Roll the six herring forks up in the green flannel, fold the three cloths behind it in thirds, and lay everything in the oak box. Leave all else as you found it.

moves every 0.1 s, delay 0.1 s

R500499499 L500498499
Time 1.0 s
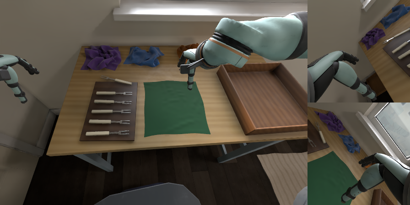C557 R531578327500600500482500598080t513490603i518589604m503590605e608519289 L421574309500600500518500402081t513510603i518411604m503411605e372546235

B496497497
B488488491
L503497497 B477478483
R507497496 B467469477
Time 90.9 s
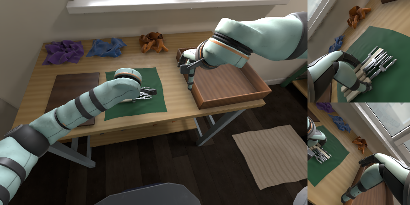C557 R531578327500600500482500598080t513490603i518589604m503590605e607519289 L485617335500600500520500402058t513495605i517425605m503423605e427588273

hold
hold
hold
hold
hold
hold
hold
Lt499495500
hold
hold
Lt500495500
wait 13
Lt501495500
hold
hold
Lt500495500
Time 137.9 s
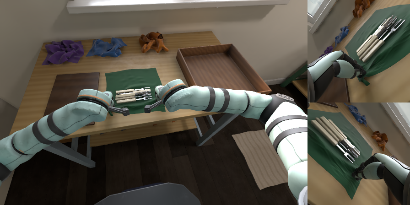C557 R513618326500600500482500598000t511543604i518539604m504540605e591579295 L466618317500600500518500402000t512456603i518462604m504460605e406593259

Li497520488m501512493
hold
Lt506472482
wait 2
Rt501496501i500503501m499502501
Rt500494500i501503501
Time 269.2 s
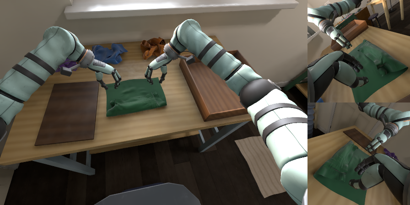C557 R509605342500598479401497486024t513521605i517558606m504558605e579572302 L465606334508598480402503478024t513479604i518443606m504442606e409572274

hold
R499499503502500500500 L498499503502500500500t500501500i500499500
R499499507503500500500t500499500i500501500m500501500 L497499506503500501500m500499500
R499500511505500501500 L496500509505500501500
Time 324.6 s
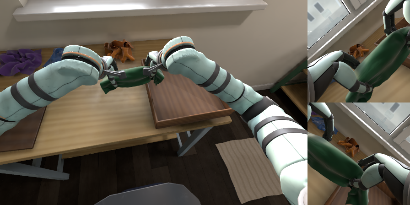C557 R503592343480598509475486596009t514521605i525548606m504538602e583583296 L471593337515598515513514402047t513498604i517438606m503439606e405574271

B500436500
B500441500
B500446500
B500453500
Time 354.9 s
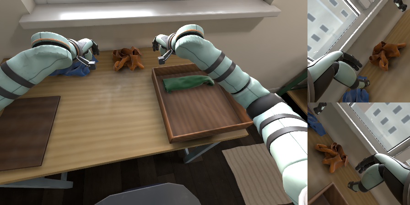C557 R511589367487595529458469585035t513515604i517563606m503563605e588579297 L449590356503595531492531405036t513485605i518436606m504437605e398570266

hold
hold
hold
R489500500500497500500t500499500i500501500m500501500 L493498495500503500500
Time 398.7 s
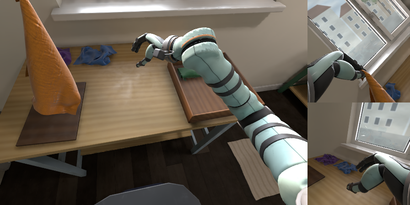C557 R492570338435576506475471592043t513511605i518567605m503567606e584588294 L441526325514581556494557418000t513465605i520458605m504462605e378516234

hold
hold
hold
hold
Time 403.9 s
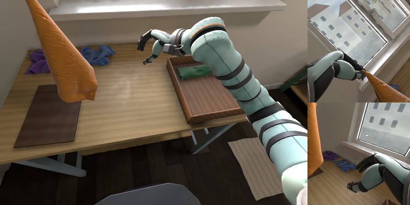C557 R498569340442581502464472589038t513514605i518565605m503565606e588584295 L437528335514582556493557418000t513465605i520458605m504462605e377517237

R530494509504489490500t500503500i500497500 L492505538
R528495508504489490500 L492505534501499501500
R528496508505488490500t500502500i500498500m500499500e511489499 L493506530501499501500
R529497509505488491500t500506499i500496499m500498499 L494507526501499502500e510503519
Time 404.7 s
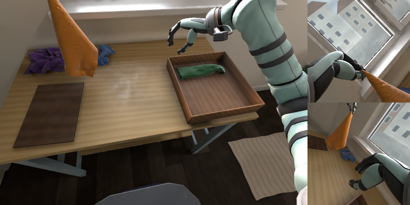C557 R525567348467595500429476566026t513521604i518559605m503561605e602571292 L431535362509582556493557418000t513465605i520458605m504462605e385521255

R528502508506489491500 L497510516500499502500
R529504508506489492500 L498511513499499502500
R527504508506489492500 L498511511
R522503506506491493500 L499508507499499501500
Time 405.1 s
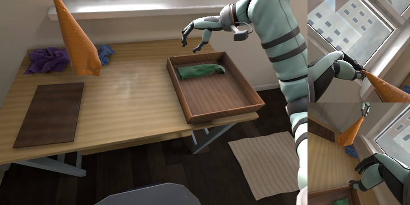C557 R538569352479598504416480550028t513519604i518560606m503560605e605569291 L430540369506583555493555417000t513465605i520458605m504462605e388524261

R516502503504493496500 L499505503
R508501501502496498500 L499502501
hold
R500498499
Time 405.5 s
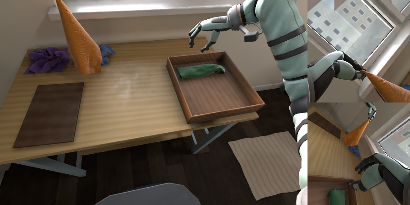C557 R543571354484598507410482541028t513519604i518560606m503560605e606568290 L429543371505584554493555417000t513465605i520458605m504462605e389525263

hold
hold
hold
R499498499 L500498498
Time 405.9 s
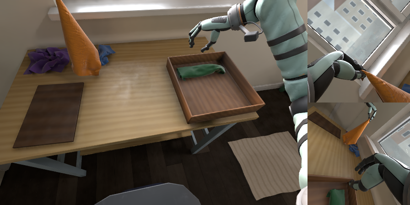C557 R543571354484598507411482541028t513519604i518560606m503560605e607568290 L430543371505584554493555417000t513465605i520458605m504462605e389525263

R498498499
hold
L500499498
hold
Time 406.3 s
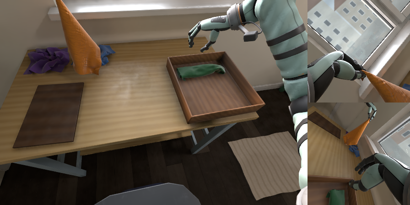C557 R543570354484598507411482541028t513519604i518560606m503560605e606568290 L430543371505584554493555417000t513465605i520458605m504462605e389525263

hold
hold
hold
hold
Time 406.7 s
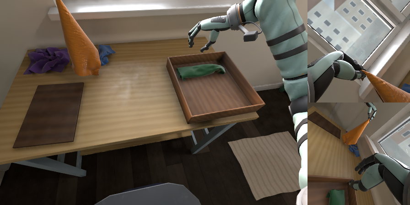C557 R543570354484598507411482541028t513519604i518560606m503560605e606568290 L430543371505584554493555417000t513465605i520458605m504462605e389525263

hold
L504501496
L509505492499500500500
L513508489498501501500
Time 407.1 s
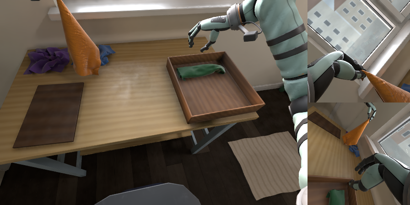C557 R543570354484598507411482541028t513519604i518560606m503560605e606568290 L431544370505584554493554416000t513465605i520458605m504462605e389526263

L516511487
L518512487498501500500
L519512487498501500500
L518513486498501500500
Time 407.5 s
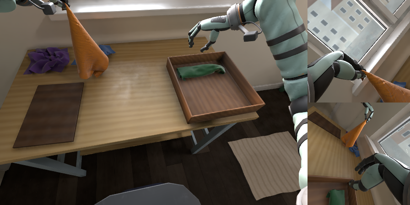C557 R543570354484598507411482541028t513519604i518560606m503560605e606568290 L438549365505585552492552415000t513465605i520458605m504462605e389527263

L518513486497501500500
L518513486497502500500
L518513486
L518513486498501500500
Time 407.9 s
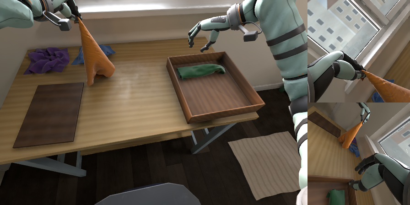C557 R543570354484598507411482541028t513519604i518560606m503560605e606568290 L446556359506587549490549414000t513465605i520458605m504462605e389529264

L518513487497501501500
L518512487497501501500e505503506
L518512486498501500500e506501506
L518513486498501500500e505504506
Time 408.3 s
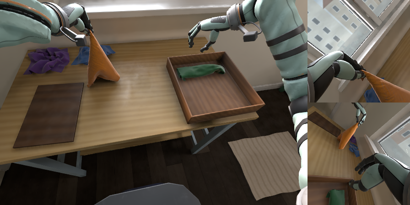C557 R543571354484598507411482541028t513519604i518560606m503560605e606568290 L454562354506589546488546412000t513465605i520458605m504462605e390531266

R500499498 L518513486497502500500
L517513487
L518513487498501500500
L518513487497501501500
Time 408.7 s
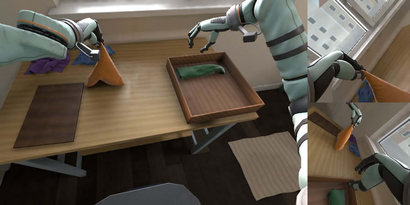C557 R543571354484598507411482541028t513519604i518560606m503560605e606568290 L462569349507590543487543411000t513465605i520458605m504462605e392533268

L518513486
L518513486498501500500
L518513487497501500500
L517513487497501500500
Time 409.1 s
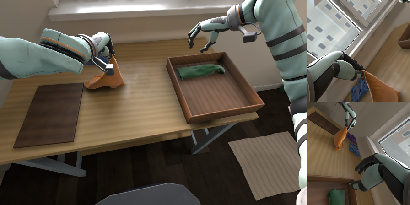C557 R543571354484598507411482541028t513519604i518560606m503560605e606568290 L470575343506592539485540409000t513465605i520458605m504462605e396537272

L518513486498502500500
L518513486498501501500
L517512487497501501500e512504509
L513510490e510503507
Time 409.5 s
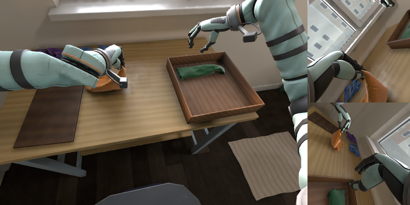C557 R543571354484598507411482541028t513519604i518560606m503560605e606568290 L478582337506593536483536408000t513465605i520458605m504462605e400540276

L510506492499501500500
L504503495
hold
hold
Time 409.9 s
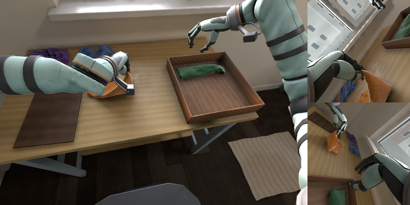C557 R543571354484598507411482541028t513519604i518560606m503560605e606568290 L482585335506594534482535408000t513465605i520458605m504462605e403541278

hold
L500498499
hold
L500499498
L503502496499500500500
L508506493498501500500
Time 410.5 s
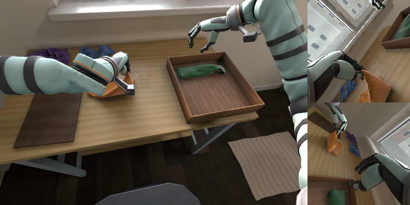C557 R543571354484598507411482541028t513519604i518560606m503560605e606568290 L482585335506594534482534408000t513465605i520458605m504462605e403541278

L513510490498501500500
L517514487497501501500
L518515486497502501500
L518514487497502500500
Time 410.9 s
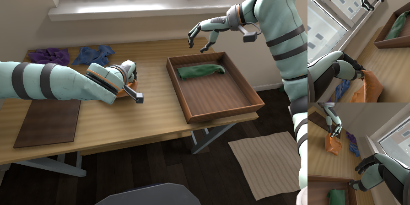C557 R543571354484598507411482541028t513519604i518560606m503560605e606568290 L488591330506595530480530407000t513465605i520458605m504462605e407544280

L517514487497501500500
L516513487497501501500
L516512488497501501500
L515511488497501500500e515505505
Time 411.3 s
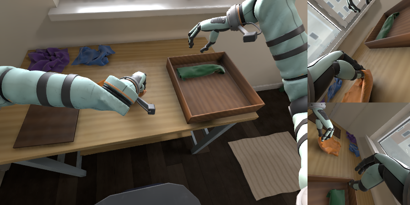C557 R543571354484598507411482541028t513519604i518560606m503560605e606568290 L496597325505597525478526406000t513465605i520458605m504462605e414549283

L514510488498501500500
L514510489498501500500
L514510489498501501500
L513509490498501501500
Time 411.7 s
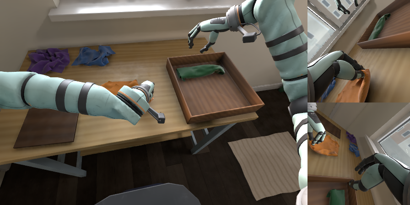C557 R543571354484598507411482541028t513519604i518560606m503560605e606568290 L503603321505597522477522405000t513465605i520458605m504462605e420552286

L513508490497501500500
L513508490
L512508490498500500500
L511507490498500501500
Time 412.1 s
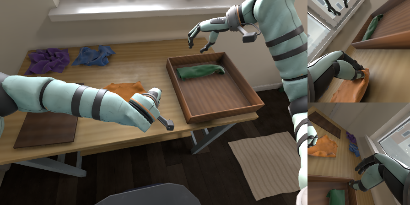C557 R543571354484598507411482541028t513519604i518560606m503560605e606568290 L509608317505598519476519405000t513465605i520458605m504462605e426555287

L511506491498501501500
L511506491498501500500
L511506491
L510505492499500500500
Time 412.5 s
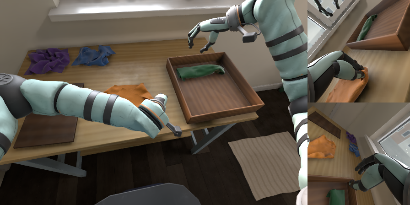C557 R543571354484598507411482541028t513519604i518560606m503560605e606568290 L514611313504599515475516404000t513465605i520458605m504462605e432558287

L507503493498500500500e509501502
L505502495
hold
hold
